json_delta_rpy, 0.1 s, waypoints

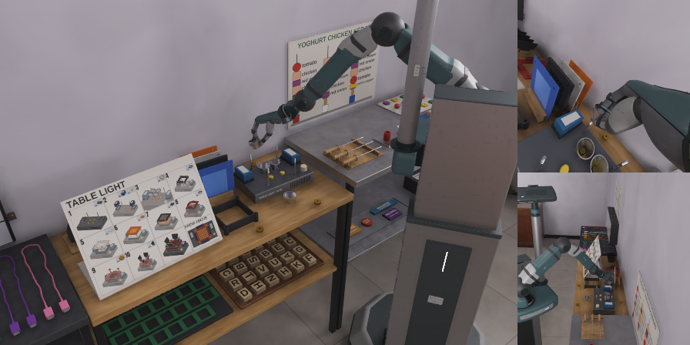R 47 681 187, -18 24 -95, 26 95 19, 1, tips 15 40 123, 23 56 125, 7 56 125. Base. Camera -1382 152 1033, 79 30 -54, 33 -94 -3

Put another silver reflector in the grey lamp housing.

{"arm": {"position": {"x": -10.8, "y": -33.6, "z": -18.2}, "rotation": {"roll": -0.5, "pitch": -1.1, "yaw": -1.5}, "grip": 0.00, "thumb": {"thumb_x": 1.9, "thumb_y": 17.1, "thumb_z": -7.2}, "index": {"index_x": -1.2, "index_y": -7.4, "index_z": -2.9}, "middle": {"middle_x": -0.7, "middle_y": -8.1, "middle_z": -4.9}}, "base": {"forward": 0.1, "left": 0.0, "turn_left": 0.0}}
